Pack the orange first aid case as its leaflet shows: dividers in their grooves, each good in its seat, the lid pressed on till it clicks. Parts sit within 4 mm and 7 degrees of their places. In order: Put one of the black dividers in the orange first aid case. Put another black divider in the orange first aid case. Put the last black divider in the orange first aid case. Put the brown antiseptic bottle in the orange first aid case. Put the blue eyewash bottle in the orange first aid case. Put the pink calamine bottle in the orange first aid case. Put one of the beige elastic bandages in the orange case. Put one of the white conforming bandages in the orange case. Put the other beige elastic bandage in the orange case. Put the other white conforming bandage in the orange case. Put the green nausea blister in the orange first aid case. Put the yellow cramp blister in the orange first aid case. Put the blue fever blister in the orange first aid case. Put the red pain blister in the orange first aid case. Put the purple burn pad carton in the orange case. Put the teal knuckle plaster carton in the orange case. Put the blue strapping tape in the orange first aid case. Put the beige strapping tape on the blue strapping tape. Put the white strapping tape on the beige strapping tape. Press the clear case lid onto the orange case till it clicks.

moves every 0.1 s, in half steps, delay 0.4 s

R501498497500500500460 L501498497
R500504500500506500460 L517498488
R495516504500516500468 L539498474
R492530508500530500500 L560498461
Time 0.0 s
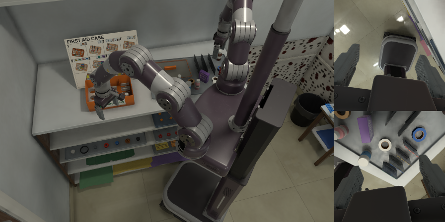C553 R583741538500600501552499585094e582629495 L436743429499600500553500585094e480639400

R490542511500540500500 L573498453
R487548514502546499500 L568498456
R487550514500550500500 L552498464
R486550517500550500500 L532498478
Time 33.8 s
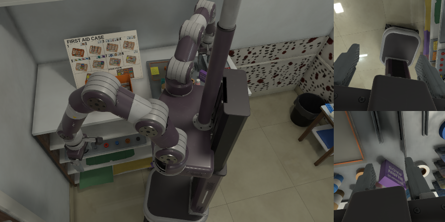C553 R566767548499600499599501517050e548657507 L420743364499600500512500599094e460629358

hold
R499498498
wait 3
R505502517500502500480
R514504538
R518506553
R521508559
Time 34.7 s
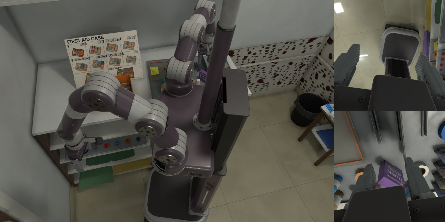C553 R566767548500600500599500517050e548657507 L420743364499600500512500599094e460629358

R519518549
R513526536
R506534519
R502538504
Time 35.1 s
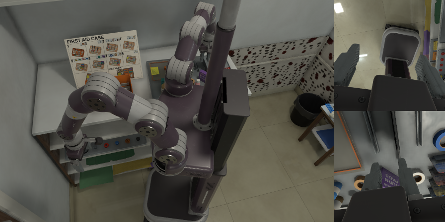C553 R569768555500600499599500516030e549663510 L420743364499600500512500599094e460629358

R499540498
R499540498
R499536498
R501528497
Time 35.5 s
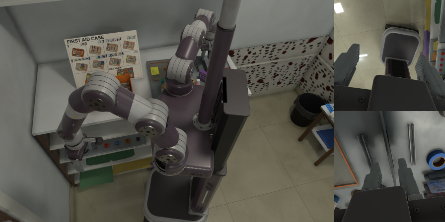C553 R572774564500600499599501516030e550673514 L420743364499600500512500599094e460629358

R501512497
hold
R498498496
R499498498500500500470
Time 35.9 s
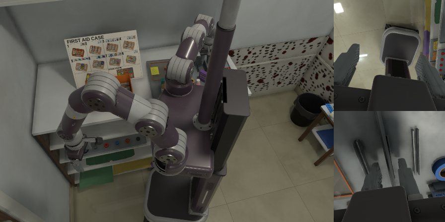C553 R572782564500600499599500516030e551681516 L420743364499600500512500599094e460629358

hold
hold
hold
hold
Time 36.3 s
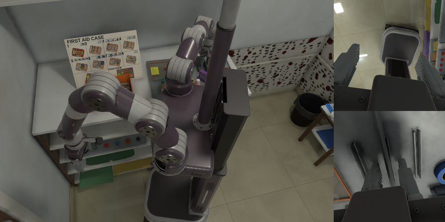C553 R572785564500600500599500516030e551682516 L420743364499600500512500599094e460629358

hold
R499476498
R499450498
R499432498
R501422497500500500500
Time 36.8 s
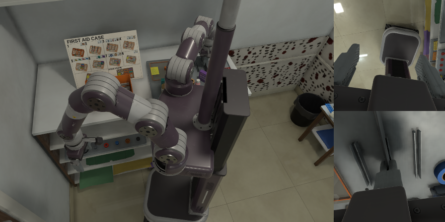C553 R572785564500600499599500516002e551682516 L420743364499600500512500599094e460629358

R501418497
R497420497
R470432487498502501500
R441446473
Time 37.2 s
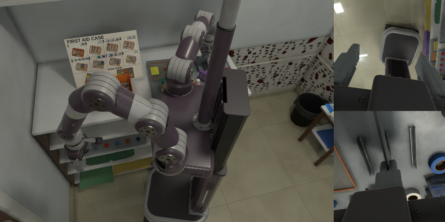C553 R572776564500600500599500516002e550675515 L420743364499600500512500599094e460629358

R410470458500502500500
R386488449500504500500
R378498444498506501500
R377498442
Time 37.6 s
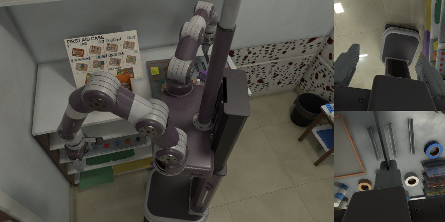C553 R567759562500600500599500515002e548661511 L420743364499600500512500599094e460629358

R380498443499504503500
R378498444499504503500
R379498446499504503500
R380498445499504503500
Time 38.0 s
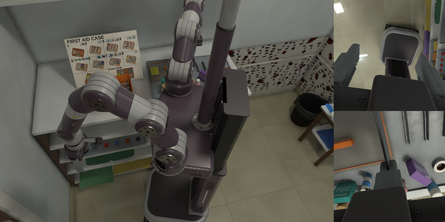C553 R544757551501600501599499512002e535649507 L420743364499600500512500599094e460629358

R378500444499504503500
R378500444499504503500
R378498444501504502500
R380498443501504502500
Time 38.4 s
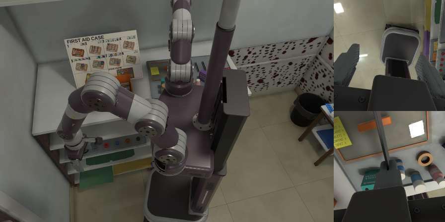C553 R518757540501600501600499509002e520642502 L420743364499600500512500599094e460629358

R380498445499504503500
R380500443499506503500
R380502445499506503500
R381502447499504503500
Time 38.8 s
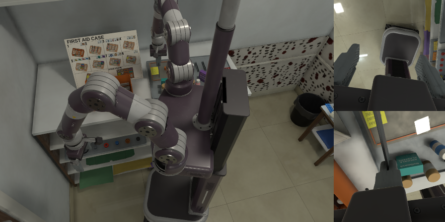C553 R491757528501600501600499506002e504639496 L420743364499600500512500599094e460629358

R380502445499504503500
R380502445499504503500
R378504444499504503500
R377506446500504504500
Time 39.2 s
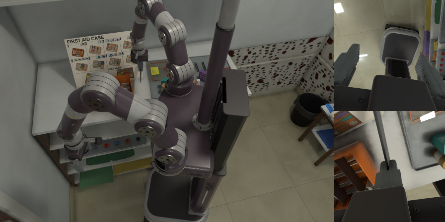C553 R465757517501600501600499502002e488640489 L420743364499600500512500599094e460629358

R379506446500504504500
R379506447499504503500
R386506449501504502500
R394506452501504502500
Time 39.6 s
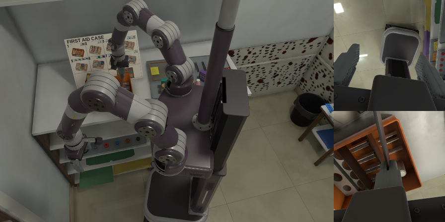C553 R439758505501600501600499499002e473644481 L420743364499600500512500599094e460629358

R421504464
R450502476499502503500
R475500487
hold
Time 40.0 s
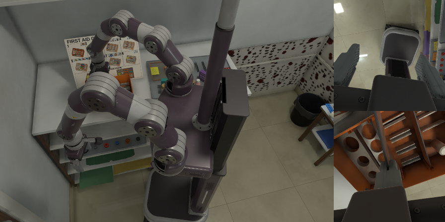C553 R414760494501600501600499495002e460653474 L420743364499600500512500599094e460629358

hold
hold
hold
hold
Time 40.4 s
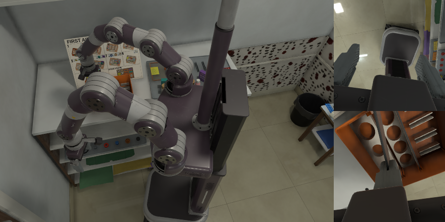C553 R404761489500600500600500494002e454658470 L420743364499600500512500599094e460629358

R502504499
R502510499
R502516499
R502518499500498500500
R502514499500492500500
R502508499501488502500
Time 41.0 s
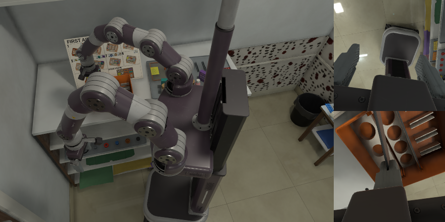C553 R404761489500600500600500494002e454659470 L420743364500600500512500599094e460629358

R502506499501486502500
R504504498500484500500
R502504499500484500500
R502504499500486500500
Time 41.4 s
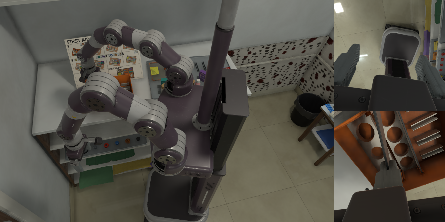C553 R404765489500600500600500496002e453662470 L420743364499600500512500599094e460629358

R502506499500486500500
R501506497500484500500
R501504497500486500500
R502502499500488500500
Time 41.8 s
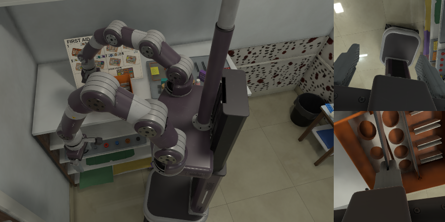C553 R404766489499600500600500507002e453663471 L420743364499600500512500599094e460629358

R502504499
R502504499
hold
hold
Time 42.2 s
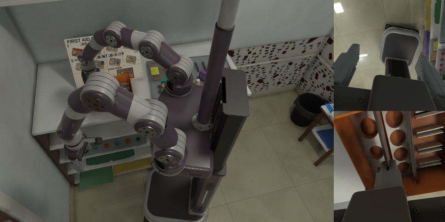C553 R404768489500600500598500519002e452664471 L420743364500600500512500599094e460629358

hold
hold
hold
R504498500
